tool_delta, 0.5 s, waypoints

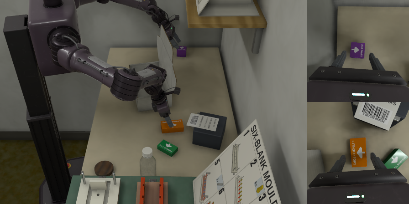R 55 1109 1225, 33 94 4, 12 0 -99, 75. L 128 1096 1882, 55 83 -8, -14 0 -99, 69. Base. Camera 1174, -1 64 77, 100 2 0

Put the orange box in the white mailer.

R494501544500501502494 L493498544501500501491 B500500500
